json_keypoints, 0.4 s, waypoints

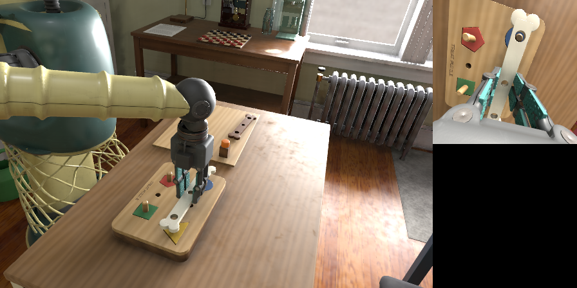R 720 -170 89, 0 0 -100, 98 20 0, 27. Camera 1048 -631 597, -42 72 -55, 84 54 6
{"arm": {"points": [720.1, -170.1, 208.9, 696.4, -174.9, 89.0, 742.9, -165.5, 88.9]}}

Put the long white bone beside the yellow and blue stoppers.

{"arm": {"points": [721.3, -171.8, 186.9, 702.1, -175.6, 67.0, 739.5, -168.1, 66.9]}}
